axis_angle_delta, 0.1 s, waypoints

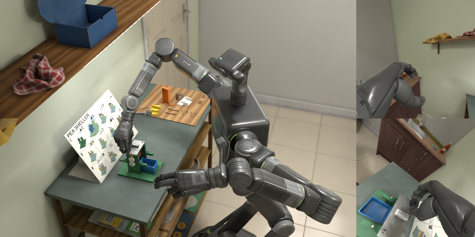R 461 -175 165, 0 0 -100, 47 88 0, 17, tips 15 31 124, 24 63 125, 6 64 125, -10 40 63, -21 39 57. L 333 419 508, 61 -45 -65, -80 -35 -50, 61, tips 15 -8 124, 24 -85 125, 6 -85 125, -10 -40 66, -21 -39 59. Base. Camera 406 1268 1382, -11 -80 -59, -99 16 -3

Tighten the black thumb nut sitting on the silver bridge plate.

right position: 0.2 0.0 0.1; rotation: -0.01 -0.02 -1.00 9.7; gripper: 0.2; thumb: 0.2 1.1 -0.3; index: 0.0 -0.4 -0.1; middle: 0.0 -0.7 -0.2; ring: 0.0 0.0 -0.4; little: 0.0 0.1 -0.4
left position: 0.0 0.1 0.0; rotation: -0.14 0.27 0.95 0.6; gripper: 6.2; thumb: 0.0 0.0 0.0; index: 0.0 0.0 0.0; middle: 0.0 0.0 0.0; ring: 0.0 0.0 0.0; little: 0.0 0.0 0.0
base: -0.1 0.0 0.0
